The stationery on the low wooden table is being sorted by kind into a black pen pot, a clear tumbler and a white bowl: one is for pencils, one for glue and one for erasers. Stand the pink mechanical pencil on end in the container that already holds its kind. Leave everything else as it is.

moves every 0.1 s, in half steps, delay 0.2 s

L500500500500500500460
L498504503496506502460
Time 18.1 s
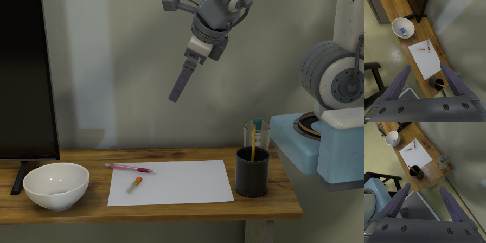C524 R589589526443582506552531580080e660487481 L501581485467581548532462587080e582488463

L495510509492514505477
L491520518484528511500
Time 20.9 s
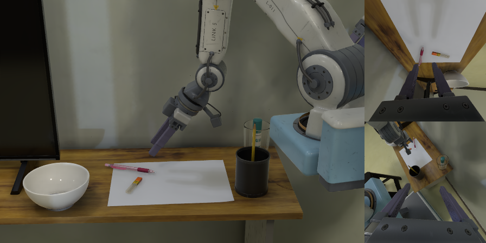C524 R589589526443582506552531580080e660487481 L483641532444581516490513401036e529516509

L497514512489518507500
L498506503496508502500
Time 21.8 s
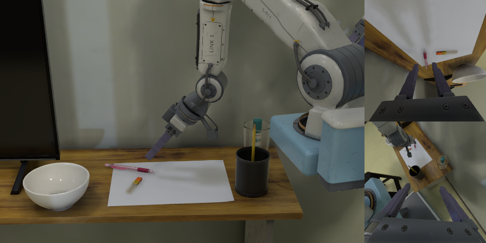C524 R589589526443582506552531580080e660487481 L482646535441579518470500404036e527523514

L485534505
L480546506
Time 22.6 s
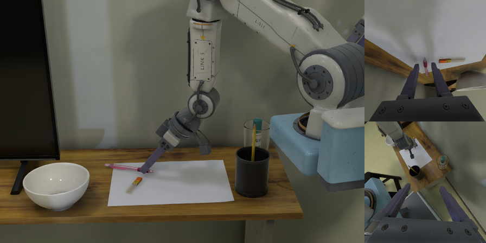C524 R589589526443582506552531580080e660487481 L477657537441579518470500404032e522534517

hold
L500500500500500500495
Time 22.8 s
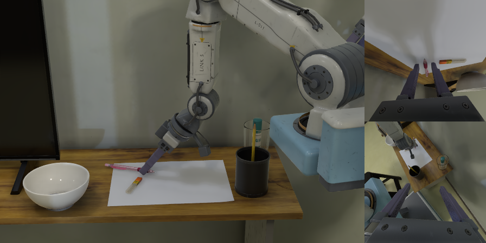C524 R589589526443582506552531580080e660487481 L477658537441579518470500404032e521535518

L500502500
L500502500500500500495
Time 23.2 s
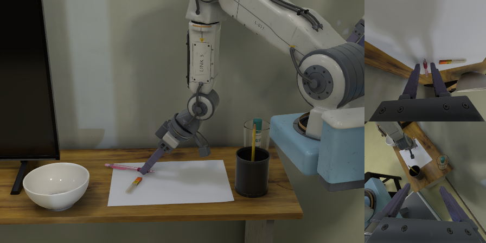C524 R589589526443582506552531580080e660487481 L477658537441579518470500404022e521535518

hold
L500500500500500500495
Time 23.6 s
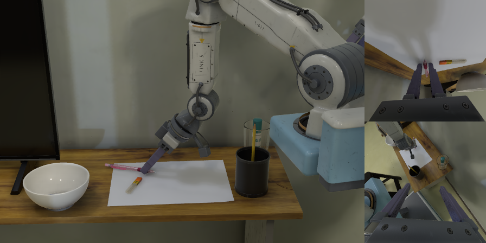C524 R589589526443582506552531580080e660487481 L477658537441579518470500404012e521535518

hold
L500500500500500500497
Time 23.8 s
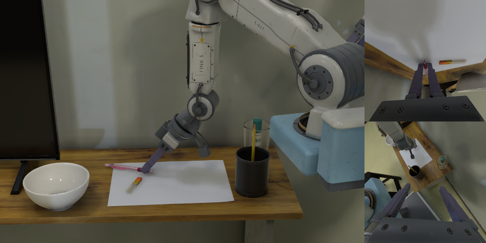C524 R589589526443582506552531580080e660487481 L477658537441579518470500404010e521535518

hold
L500496500
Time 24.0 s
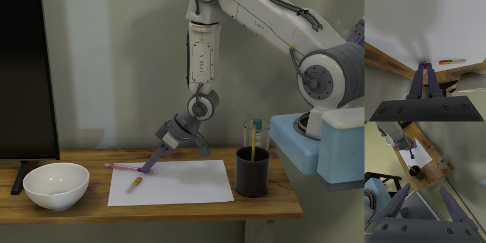C524 R589589526443582506552531580080e660487481 L477658537441579518470500404010e521535518

L500482500
L503464499
L510444495501494491500
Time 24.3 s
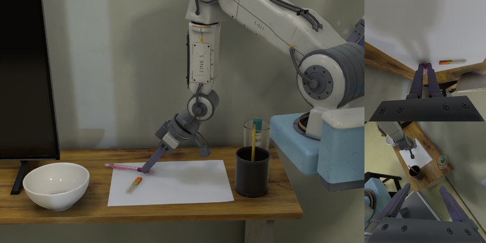C524 R589589526443582506552531580080e660487481 L477658537441579518470500404010e521535518

L521432489504490482500
L524438487506488478500
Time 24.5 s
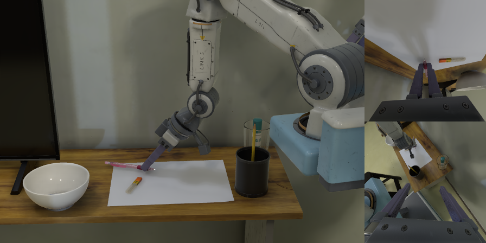C524 R589589526443582506552531580080e660487481 L477655537441579518471500404010e522533517

L523456486505490480500
L515474490504494486500
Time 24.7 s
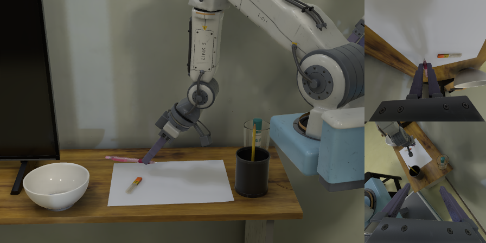C524 R589589526443582506552531580080e660487481 L479650536444581517473502404010e524526514

L508486495501496491500
hold
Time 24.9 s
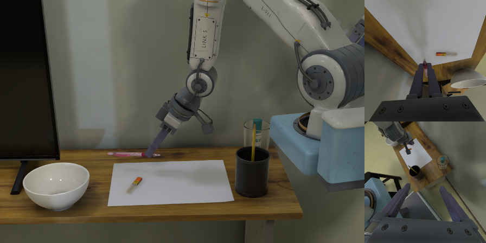C524 R589589526443582506552531580080e660487481 L481645535449584517477506403010e526520510

hold
hold
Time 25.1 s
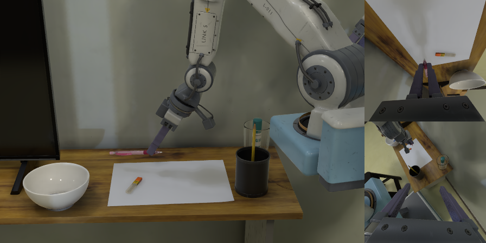C524 R589589526443582506552531580080e660487481 L482643534452586517478507403010e526518508

L500500500
hold
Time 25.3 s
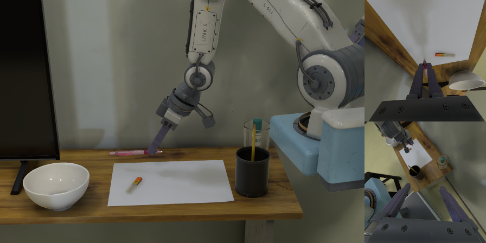C524 R589589526443582506552531580080e660487481 L482643534452586517479507403010e527518508

L501498498
L507492497503498495500
L513484494505494489500
L523476488506490478500
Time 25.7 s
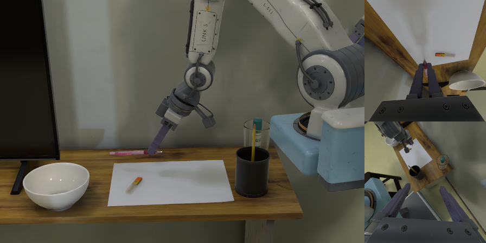C524 R589589526443582506552531580080e660487481 L482643534452586517479507403010e527518508

L534468483509488470500
L541460478510484464500
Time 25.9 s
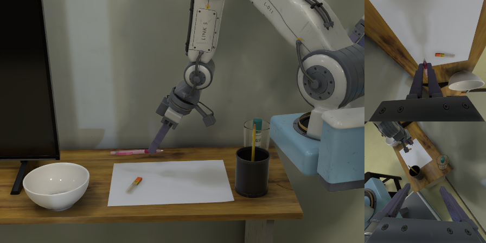C524 R589589526443582506552531580080e660487481 L483642534454587517480509402010e527516507

L544454473511482460500
L550450472513482456500
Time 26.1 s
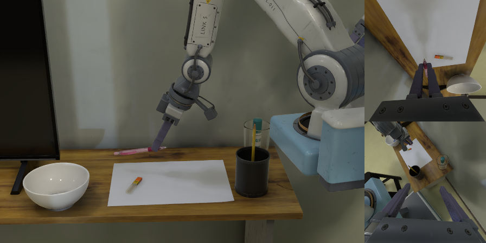C524 R589589526443582506552531580080e660487481 L486640533461590518485513402010e528513504

L553448471515482453500
L557446472516482451500
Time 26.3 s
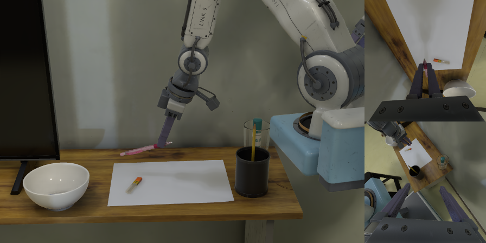C524 R589589526443582506552531580080e660487481 L489636530471594519492518402010e529508499

L558446470516482451500
L558446470514482450500
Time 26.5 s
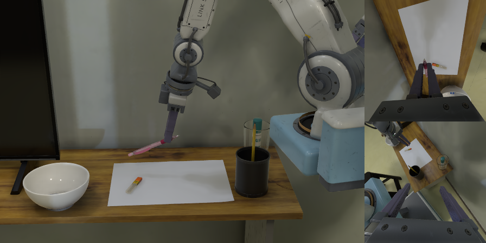C524 R589589526443582506552531580080e660487481 L494631528483596522500523403010e531504493

L559446468514480450500
L559446468512480449500
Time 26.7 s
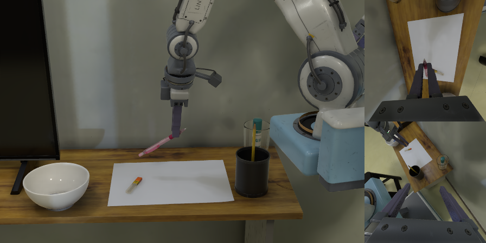C524 R589589526443582506552531580080e660487481 L499626525496596527509527404010e532501487

L562444467512480449500
L562444467511480448500
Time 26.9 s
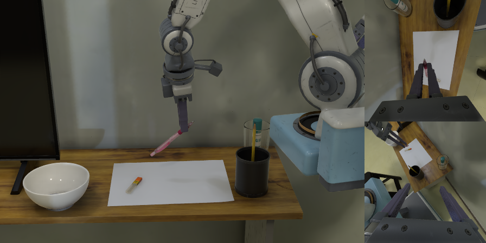C524 R589589526443582506552531580080e660487481 L504621523509595531519529406010e533499483

L560444466511480448500
L560446466509480447500
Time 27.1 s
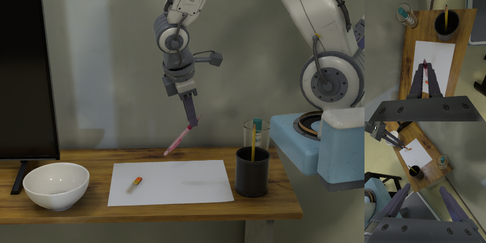C524 R589589526443582506552531580080e660487481 L510616520521591536530529409010e534498479

L561446465509480447500
L563450466509482447500
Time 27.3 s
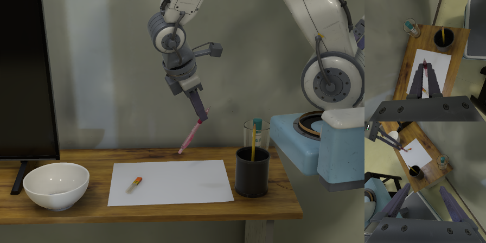C524 R589589526443582506552531580080e660487481 L515611517533585540540526412010e534497476

L562454467508482449500
L562466472506482448500
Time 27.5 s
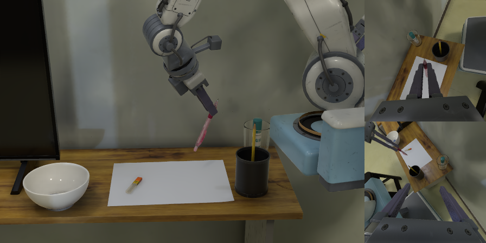C524 R589589526443582506552531580080e660487481 L521607514543578545549522416010e533497473

L558478474505482449500
L551502482504486458500
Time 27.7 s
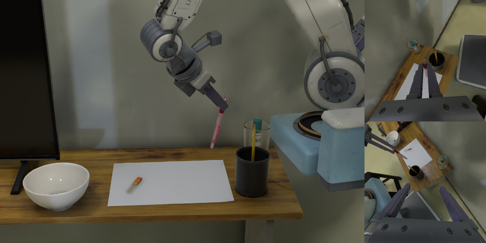C524 R589589526443582506552531580080e660487481 L526602511552569550557515419010e532497470

L538518491503490472500
L523524497500496484500
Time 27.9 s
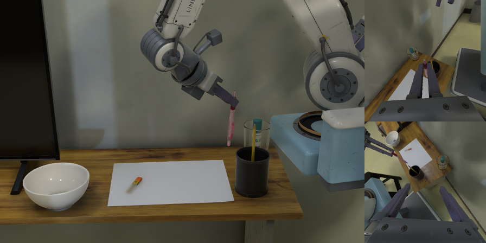C524 R589589526443582506552531580080e660487481 L531600508559559554563507423010e529498468

L510518499
hold
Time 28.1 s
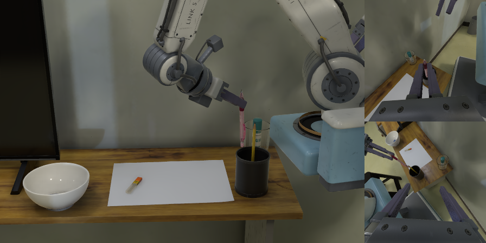C524 R589589526443582506552531580080e660487481 L535601507563552557567501425010e525501467

hold
hold
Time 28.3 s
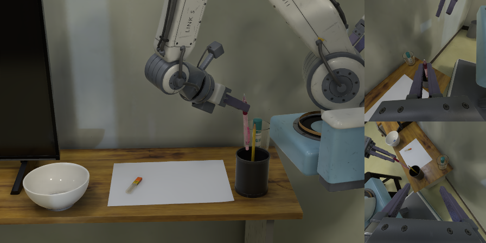C524 R589589526443582506552531580080e660487481 L536603507564550558567499426010e522503467

L501516503
L501534503
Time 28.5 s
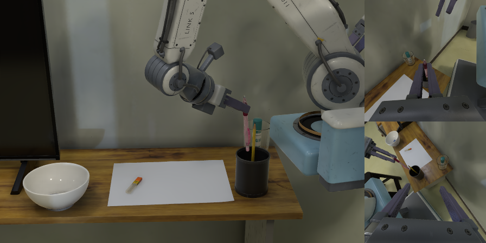C524 R589589526443582506552531580080e660487481 L537603507564550558567499426010e522503467

L502554504
L502566504
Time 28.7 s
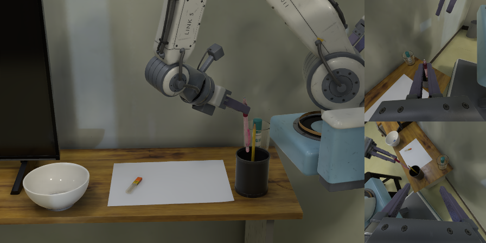C524 R589589526443582506552531580080e660487481 L537605507564550558567499426010e522503467

L504576505
L502578504
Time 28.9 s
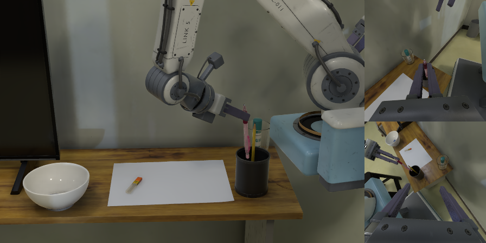C524 R589589526443582506552531580080e660487481 L537610508565550558567499426010e518506468

L502572504
L503564502
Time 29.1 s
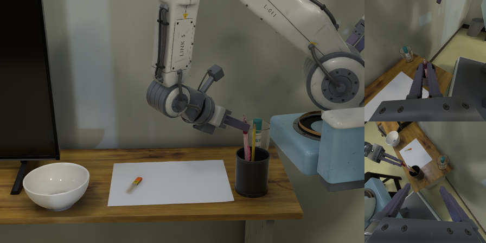C524 R589589526443582506552531580080e660487481 L537617508565550558567499426010e512511469

L503552502
L502542501
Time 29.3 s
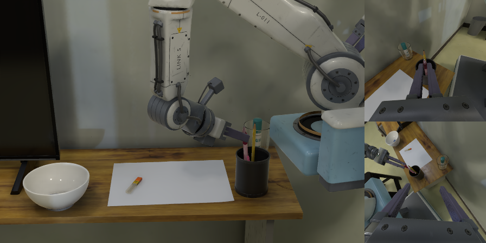C524 R589589526443582506552531580080e660487481 L537623509565550558567499426010e507517470

L501532503
L502524501
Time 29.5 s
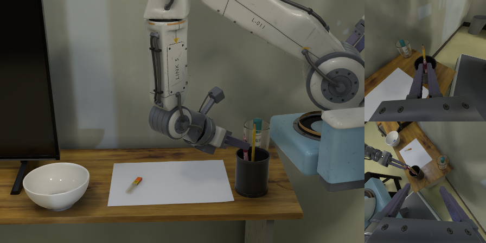C524 R589589526443582506552531580080e660487481 L538628509565550558567499426010e504522471

L502514501
hold
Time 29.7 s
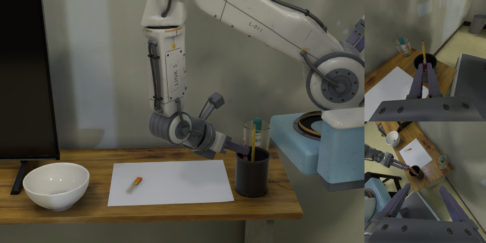C524 R589589526443582506552531580080e660487481 L538631509564550558567499426010e502525472

hold
hold
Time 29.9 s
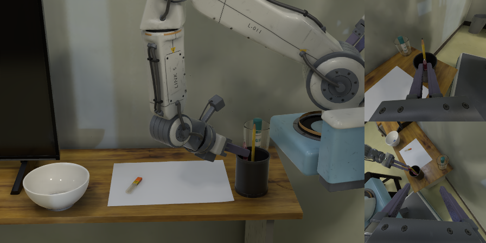C524 R589589526443582506552531580080e660487481 L538631509564550558567499426010e501526472

L500500500500500500526
hold
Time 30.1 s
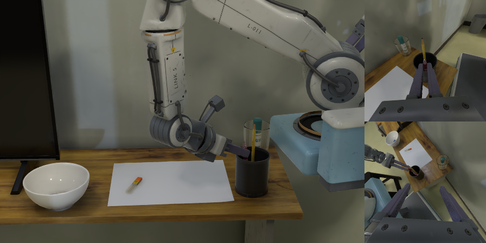C524 R589589526443582506552531580080e660487481 L538632509564550558567499426010e501526472

L500500500
hold
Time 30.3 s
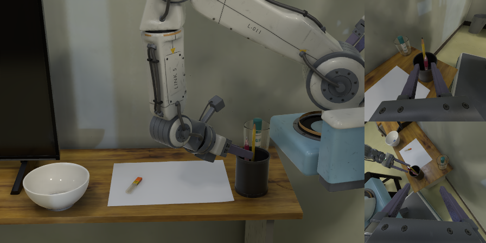C524 R589589526443582506552531580080e660487481 L538632509565550558567499426036e501526472

L498498499500500500524
L489490491
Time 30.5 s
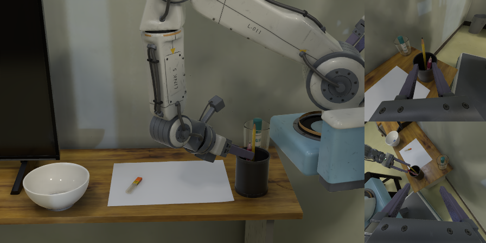C524 R589589526443582506552531580080e660487481 L538632509565550558567499426036e501526472

L478480482
L465466469
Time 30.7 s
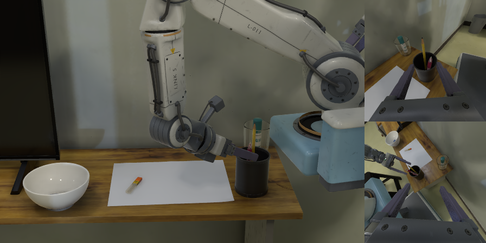C524 R589589526443582506552531580080e660487481 L538632509565550558567499426060e501526472

L457452462
L455442459
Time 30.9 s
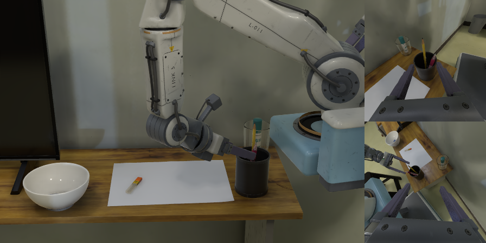C524 R589589526443582506552531580080e660487481 L536630507564550558567499426060e501525470

L458440461
L468448469
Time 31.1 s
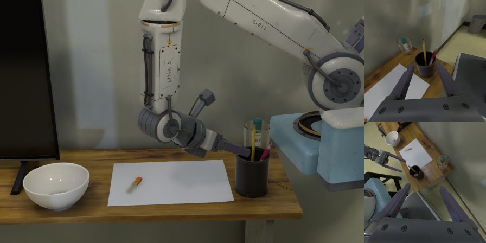C524 R589589526443582506552531580080e660487481 L532625503564550558567499426060e503522467

L478462479
L489478491
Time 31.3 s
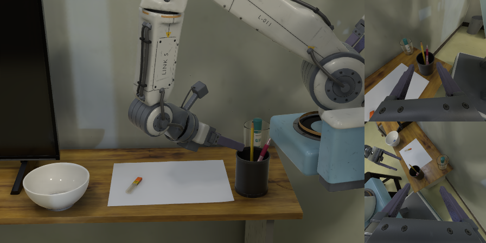C524 R589589526443582506552531580080e660487481 L528620500564550558567499426060e506518463

hold
hold
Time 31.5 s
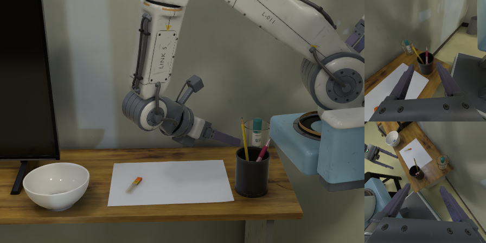C524 R589589526443582506552531580080e660487481 L526617498564550558567499426060e508515462

L500500500
hold
